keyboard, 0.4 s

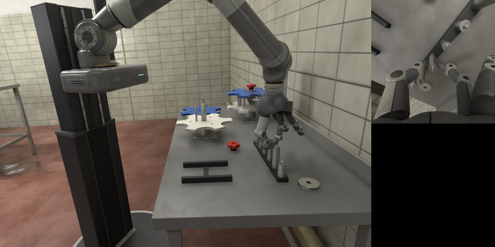R 274 319 732, 0 100 0, 84 0 54, 20, tips 0 -24 176, 30 122 159, 0 20 178, -30 125 157. Base. Camera 401, -2 30 95, 100 7 0

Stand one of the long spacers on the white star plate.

> r2 x18 thumb 0 12 -3 index 0 -12 10 middle 0 -18 -6 ring 0 -9 7
